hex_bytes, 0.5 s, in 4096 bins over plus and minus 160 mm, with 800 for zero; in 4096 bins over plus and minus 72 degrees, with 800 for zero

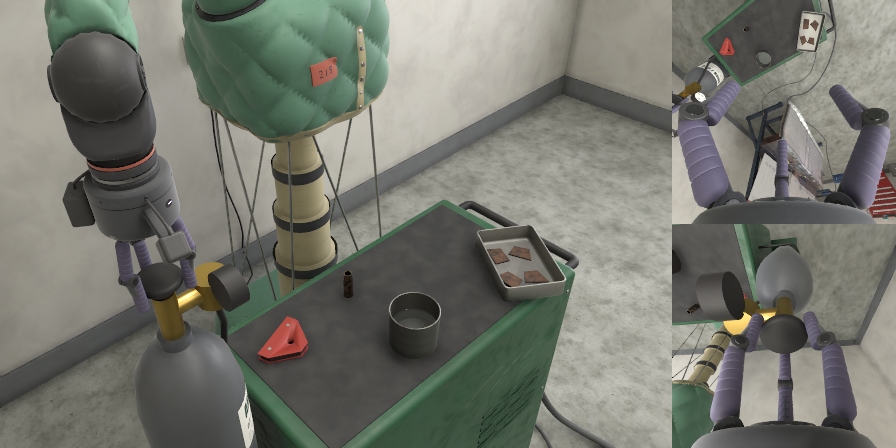R -214 467 507, 0 100 1, -37 1 -93, 52. L 181 167 785, 0 100 0, 75 0 66, 102. Camera 1510, -2 61 79, 100 4 0

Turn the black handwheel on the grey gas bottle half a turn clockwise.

7FC7FE7FD8008008005328027FF7FF800800800001
